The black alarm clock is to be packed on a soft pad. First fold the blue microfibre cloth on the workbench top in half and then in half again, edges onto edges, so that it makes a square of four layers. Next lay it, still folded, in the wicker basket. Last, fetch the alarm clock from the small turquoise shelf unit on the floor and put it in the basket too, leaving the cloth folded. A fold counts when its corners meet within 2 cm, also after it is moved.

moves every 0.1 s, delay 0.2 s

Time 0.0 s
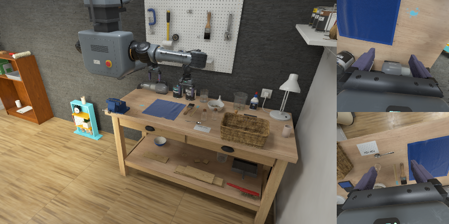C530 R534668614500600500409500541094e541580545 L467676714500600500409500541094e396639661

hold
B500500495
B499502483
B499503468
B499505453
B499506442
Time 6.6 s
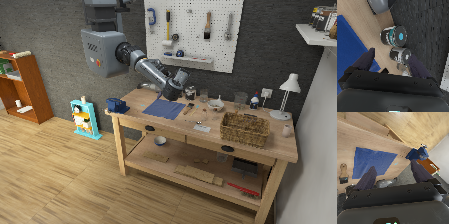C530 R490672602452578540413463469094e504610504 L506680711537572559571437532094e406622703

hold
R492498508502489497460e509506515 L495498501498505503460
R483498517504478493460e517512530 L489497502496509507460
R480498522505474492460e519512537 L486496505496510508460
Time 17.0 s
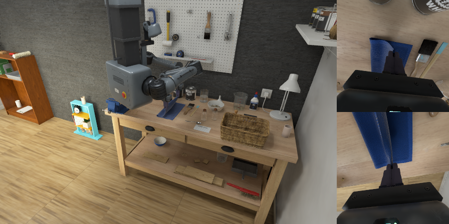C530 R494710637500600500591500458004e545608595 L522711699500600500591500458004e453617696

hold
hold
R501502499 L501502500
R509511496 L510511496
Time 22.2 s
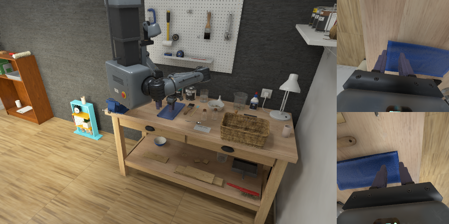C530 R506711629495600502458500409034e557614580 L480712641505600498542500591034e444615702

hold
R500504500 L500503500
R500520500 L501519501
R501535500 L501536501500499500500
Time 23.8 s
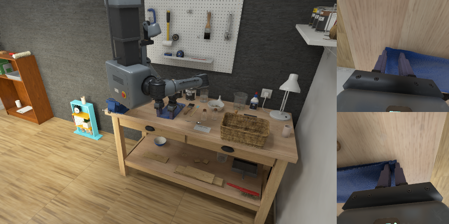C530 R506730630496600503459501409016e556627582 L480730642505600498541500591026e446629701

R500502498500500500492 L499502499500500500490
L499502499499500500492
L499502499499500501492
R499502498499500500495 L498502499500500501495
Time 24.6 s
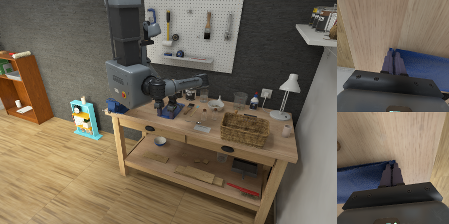C530 R506730629496600502459500409008e556627582 L480730642505600498541500591008e446628701

hold
hold
hold
R503486506 L502486506
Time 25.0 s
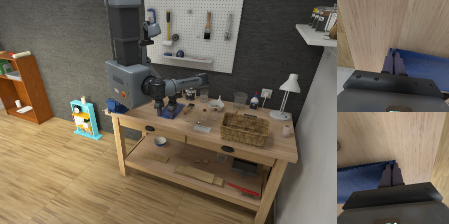C530 R506730629496600502459500409008e556626583 L480730642505600498541500591008e446628701

R507470515 L506470515
R511464522 L510464522
R511466525 L511466525
R512469526 L511469526
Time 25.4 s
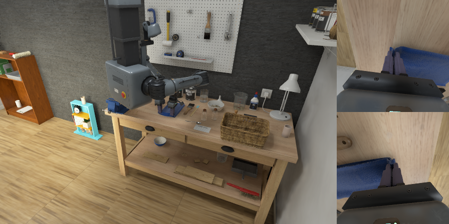C530 R509720635496600502459500409007e555620583 L483720647505600498541500591008e442620704

R513473528e492480509 L513472529
R515478532 L515478532
R516484534 L515485533e487486504
R516493535 L515493535
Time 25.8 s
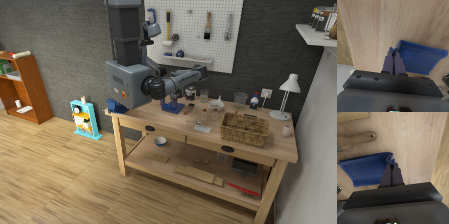C530 R514708646496600502459500409007e553613585 L488708658505600498541500591008e436613706

R516501536 L516500537
R516508536 L517508537
R516514535 L516515535
R516520532 L515520533
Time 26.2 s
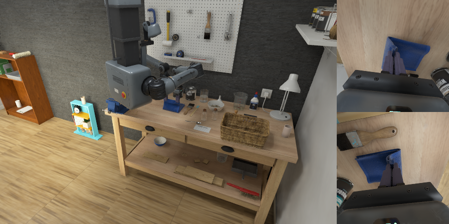C530 R522707664495600502459500409007e545613596 L496707676504600498541500591008e432611708

R515524531 L514524531e506510499
R513524529 L513524528
R512524525 L511523525
R510522521 L509522521
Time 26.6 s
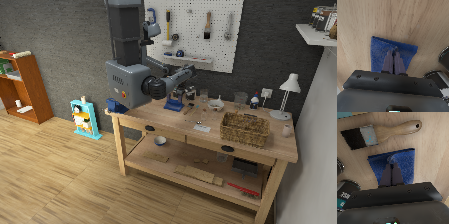C530 R527715676495600501459499409007e537618604 L501715688504600498541500591008e433615708

R509520517500501500511 L508520517500500500510
R507516512 L506516512
R504511508501500499500 L503511508
R502506504 L501506503
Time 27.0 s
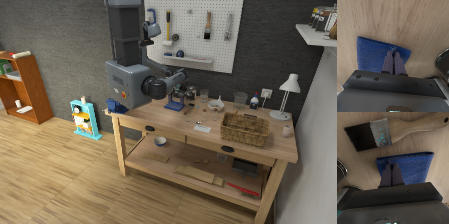C530 R532725685495600501458499409007e520631615 L506725698504600497541501591015e438621706

hold
R500501500
hold
hold
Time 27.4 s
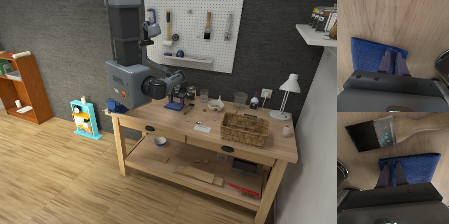C530 R532726686495600502459500409018e518632615 L506726699504600497541501591018e438622706

hold
R500500500500500500540 L500500500500500500540
R501499501500500500540 L501499501501500500540
R502498505503500499540 L503498505504500498540
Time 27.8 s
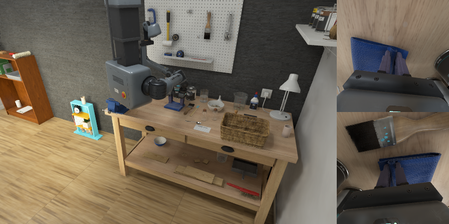C530 R532726686495600502459500409018e518632615 L506726698504600497541501591018e438622706

R504497509506500497540 L504496510506500497540
R506495511507500496529 L505495511507500497534
R505491511507500497500 L505493510507500497500
R504481509505500498500 L503482508e496485501
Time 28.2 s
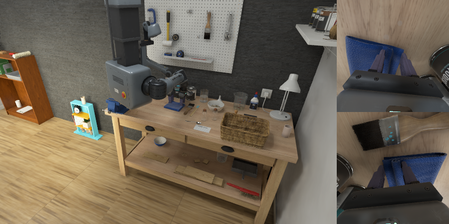C530 R534725690499600509459508409060e522630614 L508725702508600505541492591057e438621706

R503472505 L499472505502500499500
R500473501499500501500 L485471502499500500500
R497480495497500502500 L469476498497500502500
R494487492495500502500 L457482495496500503500
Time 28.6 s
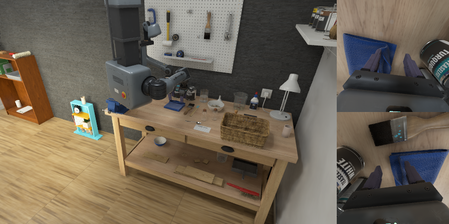C530 R535715692500599513459512410062e526624612 L506714704510599509541488591062e433614708

R495489490495500502500 L453484493495501502500
R492491488496500502500 L454482493495501502500e455488509
R489493485497500501476 L458479491497502502500
R482495481499500499500e520485486 L467475487500504501500
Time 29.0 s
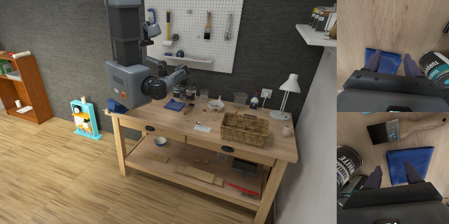C530 R532709688497600507459505409062e526620612 L486706702507600502542495591062e414609712

R474497477502500497500 L475470485502506499500
R468498473505500495500 L483465483505509498500
R463499471507501495500 L489462481507510497500e486472493
R461500469508501495500 L491460480508510496500e488466490
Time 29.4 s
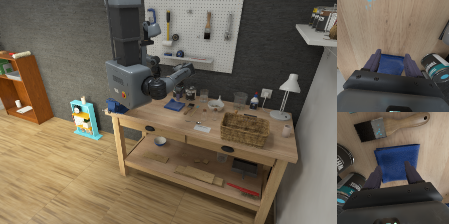C530 R522708678502600510459510409056e537615604 L474693696509599505550491586062e401603712

R463500471508500495500 L492462482507510497500e489469489
R476500482 L495477489504506499500e494482493
R492501494 Le499494498
R500500500 L501499500500500500500
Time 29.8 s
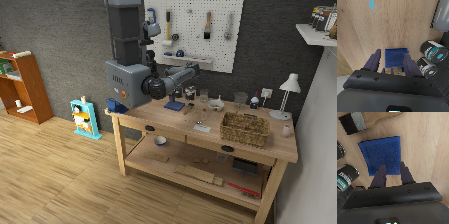C530 R507708666509598520459522412038e542613598 L471678688514598513560481578062e397591708

hold
hold
hold
R500501500500500499500
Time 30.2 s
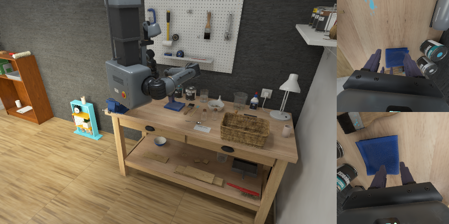C530 R507708666509598520459521411038e542613598 L471678688514598513560481578062e397591708

hold
hold
hold
R499516503500502500500
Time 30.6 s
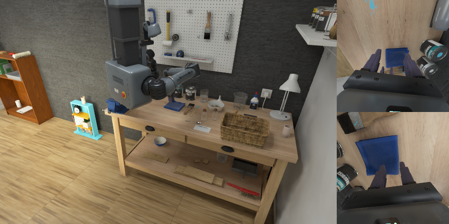C530 R507708666509598520459522411038e542613599 L471678688514598513560481578062e397591708

R497532507500503500500
R496537507500503500500
R497532506500503500500
R499525504
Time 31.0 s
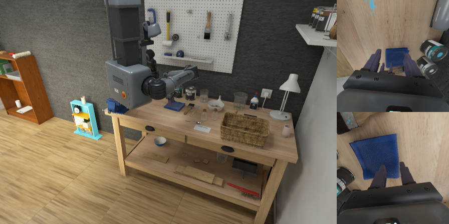C530 R506717668510598519457522413038e540618601 L471678688514598513560481578062e397591708

R500518502501501500500
R501514500e499505501
R500512499500500500496 Le500500500
R499507499 L500500500
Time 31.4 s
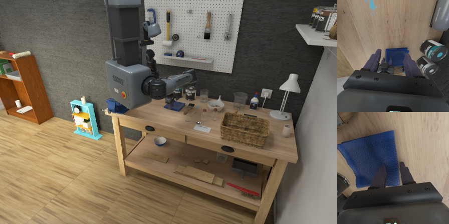C530 R506728670510598519454522414038e537626604 L471678688515598513560481578062e397592708

R500502501500500500491
hold
R499502498500500500496
hold
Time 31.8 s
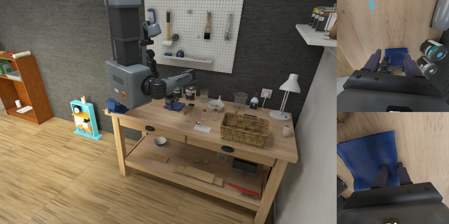C530 R506729670511597520454522414030e537626604 L471678688514598513560481578062e397591708

R500501498499500501495
hold
R499503498499500500490
R499503498499500500490
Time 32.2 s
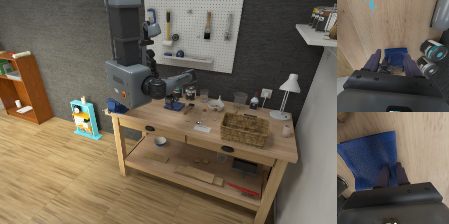C530 R506729670510597520454522414023e537626604 L471678688514598513560481578062e397591708

R499502498499500500492
R499502498499500500492
R499503498499500501494
R499503498500500501494
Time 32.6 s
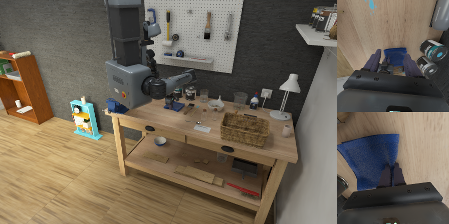C530 R506729670511597520454522414012e537626604 L471678688515598513560481578062e397591708

R499503498500500500495
R499503498499500500495
R499503498499500500495
R499501498
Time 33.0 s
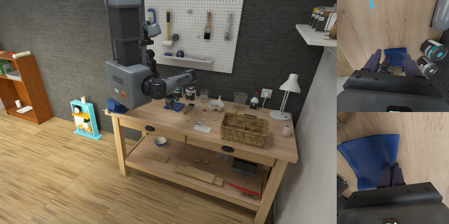C530 R506729670511597520454523414011e537626604 L471678688514598513560481578062e397591708

R501489501
R503475505
R504466508
R505464508500499500500
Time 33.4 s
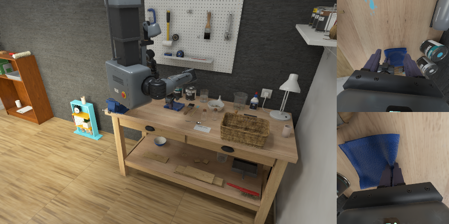C530 R506724671510598520454522414010e537623604 L471678688514598513560481578062e397591708

R504461508499497499500
R504458507499495498500
R503456506499492497500
R504454504499490497500e496467496
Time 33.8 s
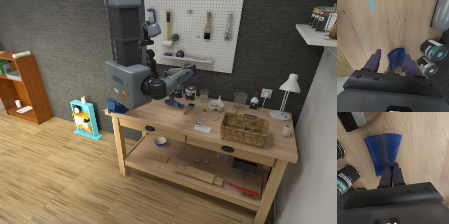C530 R508706674511598519458522412010e537613603 L471678688514598513560481578062e397591708

R506455500499488496500e495459492
R508459493499486496500e498459487
R511464484498483495500
R514469477498481494500
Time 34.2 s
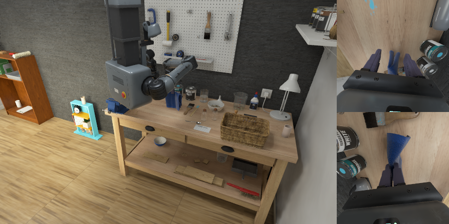C530 R511687674513597520476523406010e536597599 L471678688514598513560481578062e397591708

R518474469498480494500
R521478462497478493500
R522480458497477492500
R522482457497477493500e517480455
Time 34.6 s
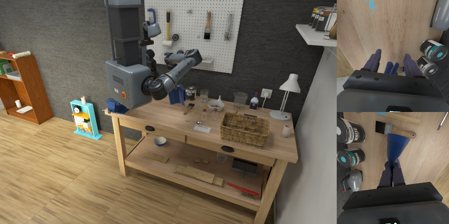C530 R517676663515596521503521402010e541588590 L471678688515598513560481578062e397591708

R523485458497478493500
R524487459498480494500
R525491461498483495500
R526494462498485495500
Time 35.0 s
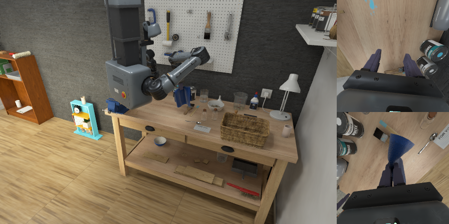C530 R529667642519595524542515410010e551580565 L471678688515598513560481578062e397591708

R527496464498486495500e511501453
R527498465498487496500e509504453
R527500465498488496500e508509453
R527501465499489496500e505512453
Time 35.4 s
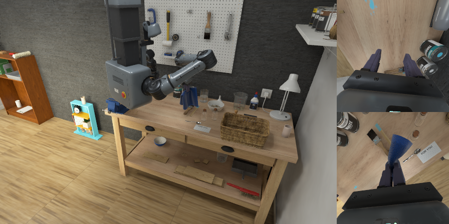C530 R540665626520595526561509421010e556581543 L471678688515598513560481578062e397591708

R527500466499489496500
R527500466499489496500
R527500466498489496500
R528499466498489496500
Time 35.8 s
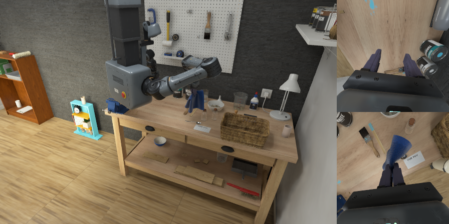C530 R553666610520594528574504433010e558588522 L471678688515598513560481578062e397591708

R528500466499488496500
R527500465499488497500e490525457
R527500465498489496500
R525500468498490496500
